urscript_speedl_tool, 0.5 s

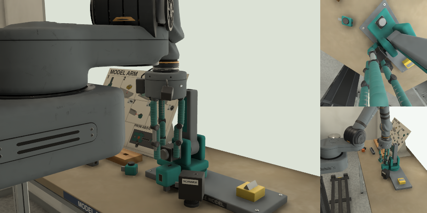R 11 269 822, -1 100 0, 72 1 69, 40. Base. Camera 373, 0 19 98, 100 1 0

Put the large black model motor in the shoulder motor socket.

speedl(in_tool([0.001, 0.022, -0.001, 0.02, 0.00, 0.00]), a=5)
rq_move(181)
set_base([0.000, 0.000, 0.000])
